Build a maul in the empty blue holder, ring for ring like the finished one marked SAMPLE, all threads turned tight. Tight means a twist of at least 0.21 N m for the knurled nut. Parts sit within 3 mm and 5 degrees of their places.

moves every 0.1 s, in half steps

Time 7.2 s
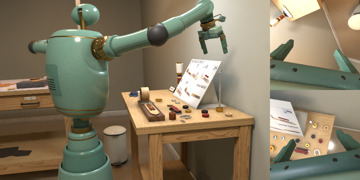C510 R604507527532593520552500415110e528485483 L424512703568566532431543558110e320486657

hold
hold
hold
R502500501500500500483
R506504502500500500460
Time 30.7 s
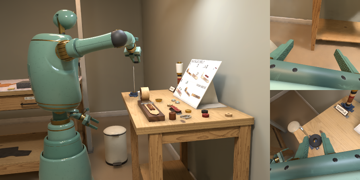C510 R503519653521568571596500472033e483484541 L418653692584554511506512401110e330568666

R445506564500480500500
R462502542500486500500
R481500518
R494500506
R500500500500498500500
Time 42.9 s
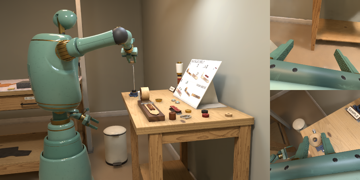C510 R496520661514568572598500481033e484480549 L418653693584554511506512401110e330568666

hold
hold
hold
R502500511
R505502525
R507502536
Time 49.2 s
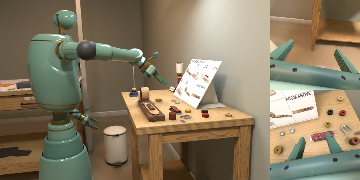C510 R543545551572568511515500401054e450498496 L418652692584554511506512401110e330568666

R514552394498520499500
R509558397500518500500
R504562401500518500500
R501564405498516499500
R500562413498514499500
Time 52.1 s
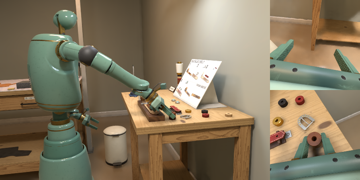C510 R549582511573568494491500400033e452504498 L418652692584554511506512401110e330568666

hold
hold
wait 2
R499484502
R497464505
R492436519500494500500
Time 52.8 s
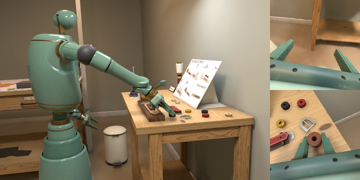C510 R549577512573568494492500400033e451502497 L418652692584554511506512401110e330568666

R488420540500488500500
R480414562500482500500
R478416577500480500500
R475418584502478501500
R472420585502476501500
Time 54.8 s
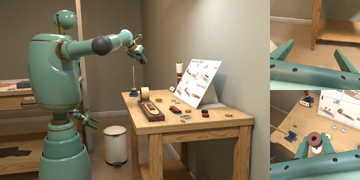C510 R515518608547568556576499436033e465493509 L418652692584554511506512401110e330568666

R458496614502466501500
R456498613500468500500
R456500613500468500500e548492576
R456502613500468500500
R454504611502466501500
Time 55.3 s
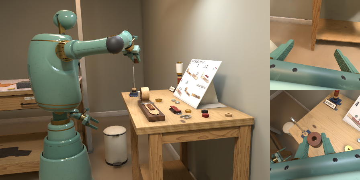C510 R503518638529569567592500461033e479491528 L418653692584554511506512401110e330568666

R457506608503468499500
R459506600503470499500
R467504579501476498500
R479502553500484500500
R491500525
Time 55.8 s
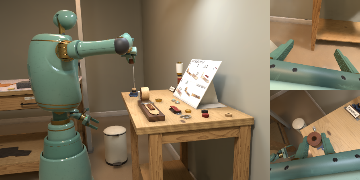C510 R495519658514569571598500481033e485493547 L418653693584554511506512401110e330568666

hold
hold
hold
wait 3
R499500497
hold
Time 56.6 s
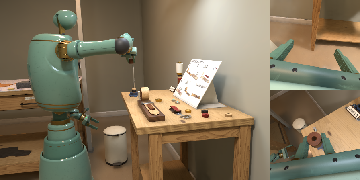C510 R495519658514568572598500481033e485493548 L418653693584554511506512401110e330568666

hold
hold
R503500514
R506500531
R510502543
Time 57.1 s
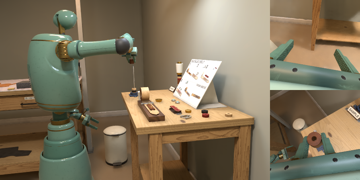C510 R496519662514569571598500481033e486493551 L418653692584554511506512401110e330568666

R509502547501500498500
R508506539
R505512528
R502516518
R499516512
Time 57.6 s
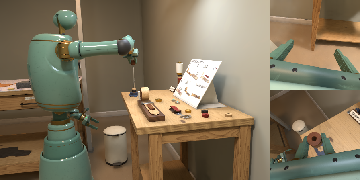C510 R498522670514568572598500481033e487494559 L418653692584554511506512401110e330568666

R499516504
R498514499
R499508497
hold
hold
hold
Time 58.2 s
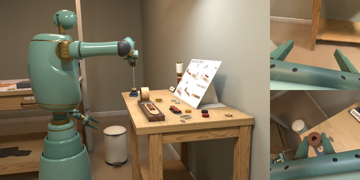C510 R498525671514568572598500481033e487496560 L418653693584554511506512401110e330568666

R498518499
R498540499
R500566500e499530497
R500582500
R498592499
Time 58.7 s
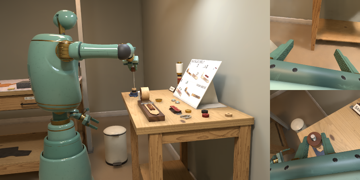C510 R498537671514568572598500481033e487502559 L418653693584554511506512401110e330568666

R498594499
R498594499
R498592499
R497584498
R497572498
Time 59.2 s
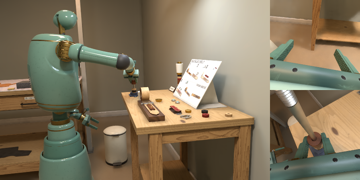C510 R498559671514568572598500481033e484516560 L418653693584554511506512401110e330568666

R499548497
R499524497
R498508499
hold
hold
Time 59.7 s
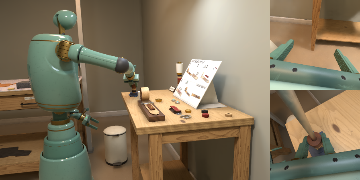C510 R498567671515567572598499481033e483520560 L418653692584554511506512401110e330568666

R498506499497500501521
R498504499
R498500499
R499492497
R497486486
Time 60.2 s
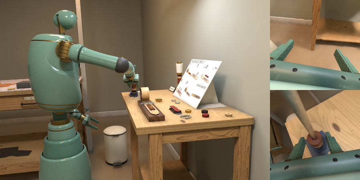C510 R498567670515568572598499481054e483520560 L418652692584554511506512401110e330568666

R496478471
R495466446e502474443
R497456426502502501500e498468424
R505450410501504503500e492460411
R514450404499506502500
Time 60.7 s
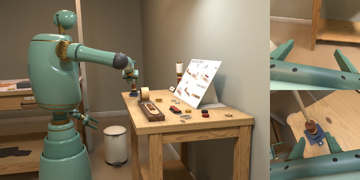C510 R498557653516568572598500478054e483513544 L418652692584554511506512401110e330568666

R521450401500508500500
R523452400500510500500
R526456397499510502500
R527458395499510502500
R526464392500510500500
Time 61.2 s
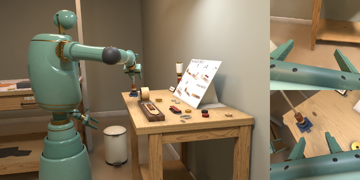C510 R504546626522568570595500470054e474505521 L418652693584554511506512401110e330568666

R526470392500510500500
R527476391500508500500
R527482388499510502500
R528488386499510502500
R527494388500510500500
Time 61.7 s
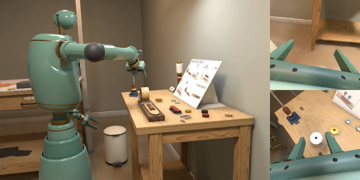C510 R511541598528568568592500462054e458500502 L418652692584554511506512401110e330568666

R527498391500510500500
R525500399499510502500
R519500421499508502500
R511502447
R505502474498502499500
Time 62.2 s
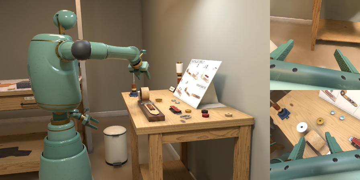C510 R516541577532568566590500456054e446497493 L418652692584554511506512401110e330568666

hold
R500500500
hold
hold
R500498500 B499498502
B498493506
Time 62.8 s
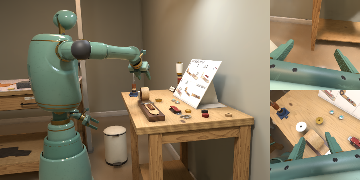C510 R516541577532569565590500456054e445497493 L418653692584554511506512401110e330568665

B497488511
B495483516
B494479520
B493474524
B492470528
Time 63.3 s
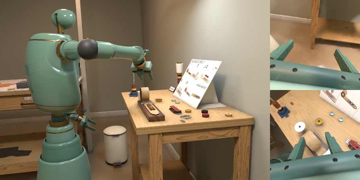C510 R520541577528569567593500462054e454497488 L414653684583554517513512402110e328568653

B490466532
B489462535
B489459538
B489457540
B489455541
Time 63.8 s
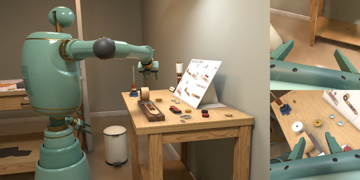C510 R526541576519569570596500473054e473497480 L408652670580554527525512404110e327568627

B488454542
B487454543
B487453543
B488453543
B489455542
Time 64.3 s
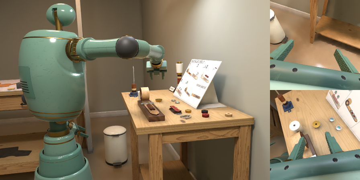C510 R536541576507569572600500490054e497497472 L403652649574554540541512409110e329568596

B489457540
B489459538
B489461536
B490464533
B491468529
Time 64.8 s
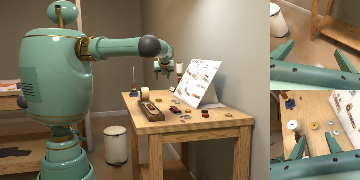C510 R543541577498569573600500503054e518497469 L402652632568554550552512416110e336568569

B493473525
B494477522
B495481518
B496486513
B497491508
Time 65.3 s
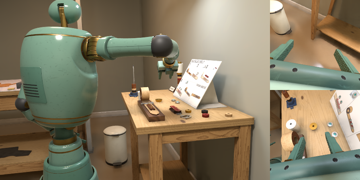C510 R546541578493568573600500510054e530497469 L402652624565554554558512419110e341568555

hold
hold
hold
hold
hold
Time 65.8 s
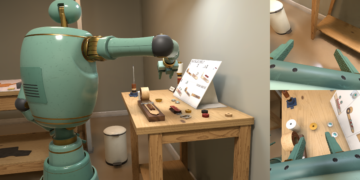C510 R546541578493569572599500510054e531497469 L402652623565554554558512419110e341568554

R511506483500504500500
R525516466500508500500
R542528441500512500500
R557538422500516500500
R563542412500518500500
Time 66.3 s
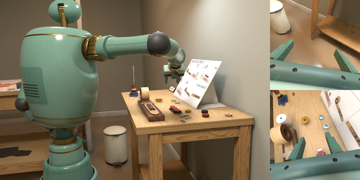C510 R556548565500568573600500500054e527495463 L402652623565554554558512419110e341568554

R563542410500518500500
R563542410498520499500
R563542410498522499500
R562540407500524500500e478502476
R561540406500524500500e478510476
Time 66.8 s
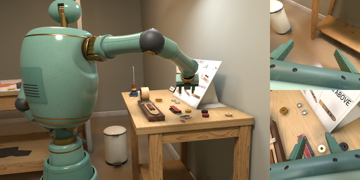C510 R573559542514568572598500481054e520493455 L402653623565554554558512419110e341568554

R556544405498524499500
R552548407498524499500
R548550410497522501500
R545546415498520499500
R533536433500514500500
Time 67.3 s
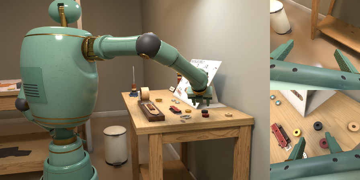C510 R586571519527569567593500463054e517496451 L402653623565554554558512419110e342568554

R520524456500510500500
R509512479
hold
hold
hold
R504512505
